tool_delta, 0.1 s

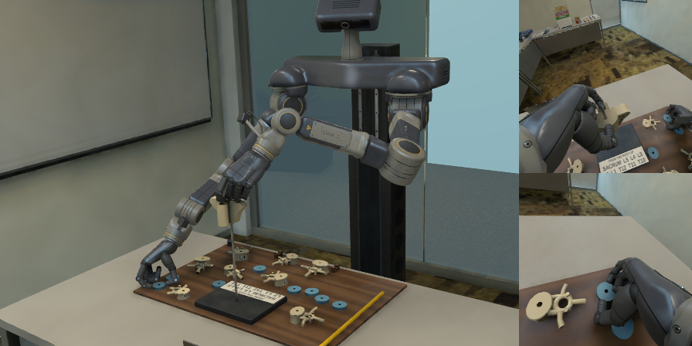R -324 776 1655, 9 91 -41, -98 0 -21, 21, tips 17 20 106, 17 68 107, 6 43 74, -10 40 66, -21 39 60. L -102 485 1519, -34 91 25, 60 0 80, 17, tips 19 -24 107, 19 -68 108, 6 -45 63, -10 -43 56, -22 -41 51. Base. Camera 780, -2 27 96, 100 6 0

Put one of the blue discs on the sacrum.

R498501502500500500495t500501500i500496500m500500500r500500500l500500500 L477500549500500500485t501487495i501513494m500500500r500500500l500500500 B500500500
